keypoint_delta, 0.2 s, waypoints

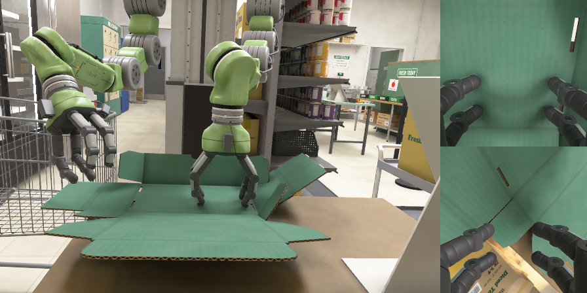R -222 171 550, 46 79 -41, 70 -61 -37, 40, tips 18 -28 147, 18 28 147, -18 28 147, -18 -28 147. L 17 235 610, 0 100 -1, 100 1 6, 71, tips 19 44 146, 18 -43 147, -18 -43 146, -18 44 147. Base. Camera 253, 1 21 98, 100 -5 0

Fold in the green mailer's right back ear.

R485517454498501498504495496t500500500i500501500m500500500r500500500 L501509501506500502497500502t500500500i500496501m500500500r500505501 B500500500
